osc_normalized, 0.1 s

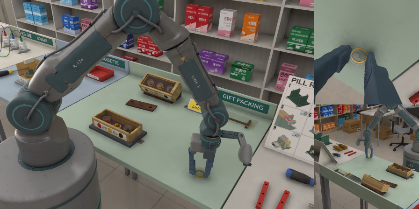R 294 -456 874, 0 1 -100, 30 -95 -1, 33. Base. Camera -410 -631 1574, 76 40 -52, 47 -88 2

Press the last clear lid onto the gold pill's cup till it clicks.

[0.016, 0.081, 0.069, 0.000, 0.000, 0.000, 0.42, 0.000, 0.000, 0.000]
